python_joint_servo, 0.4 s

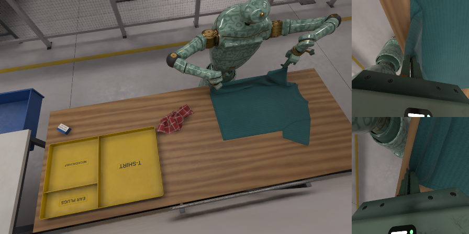R joints 113 65 -102 128 141 -100 154, 369 -232 59, -30 19 -93, 87 46 -19, 4. L joints 148 63 -110 132 154 -111 161, 380 249 186, -3 -2 -100, 85 -52 -1, 5. Torso joints 191. Base. Camera 1069 -612 1137, -42 5 -91, 17 98 -3
right.servo_j([1.979, 1.135, -1.781, 2.230, 2.464, -1.737, 2.692])
right.gripper.move(0.004)
left.servo_j([2.583, 1.094, -1.913, 2.306, 2.693, -1.938, 2.809])
left.gripper.move(0.005)
torso.move(0.191)
base.move(0.000, 0.000, 0.000)

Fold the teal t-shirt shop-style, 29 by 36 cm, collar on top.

right.servo_j([1.974, 1.156, -1.802, 2.207, 2.443, -1.680, 2.829])
right.gripper.move(0.000)
left.servo_j([2.496, 1.085, -1.958, 2.228, 2.637, -1.867, 2.849])
left.gripper.move(0.007)
